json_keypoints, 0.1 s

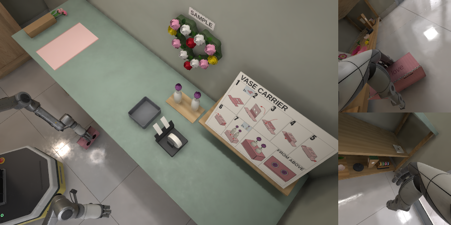R 658 -388 613, -1 0 -100, 93 -38 -1, 55, tips 13 15 134, 25 87 135, 7 87 135, -11 87 131. L 491 269 95, 0 0 -100, -63 78 0, 104, tips 9 10 133, 25 -113 135, 7 -113 135, -11 -113 131. Base. Camera 1006 -508 1930, 12 38 -91, 95 -30 0
{"right": {"points": [659.0, -388.0, 732.5, 623.6, -373.8, 612.7, 693.1, -402.2, 612.3], "thumb": [12.8, 15.5, 134.3], "index": [24.6, 86.7, 135.4], "middle": [6.7, 86.7, 135.3], "ring": [-11.2, 87.4, 131.1]}, "left": {"points": [492.0, 269.2, 214.6, 452.6, 317.3, 94.7, 530.3, 221.0, 94.4], "thumb": [8.8, 10.0, 133.0], "index": [24.7, -112.6, 134.7], "middle": [6.8, -112.7, 135.1], "ring": [-11.0, -112.8, 131.4]}, "base": [0.0, 0.0, 0.000]}

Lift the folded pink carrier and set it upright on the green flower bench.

{"right": {"points": [659.0, -387.9, 732.5, 623.6, -373.9, 612.6, 693.1, -402.2, 612.3], "thumb": [12.9, 15.6, 134.3], "index": [24.6, 86.0, 135.4], "middle": [6.7, 86.1, 135.3], "ring": [-11.2, 87.5, 131.2]}, "left": {"points": [479.2, 284.2, 225.3, 439.8, 332.4, 105.5, 517.5, 236.1, 105.1], "thumb": [9.0, 9.8, 133.3], "index": [24.7, -112.1, 134.8], "middle": [6.8, -112.8, 135.1], "ring": [-11.0, -112.9, 131.4]}, "base": [-0.2, -0.1, 0.000]}
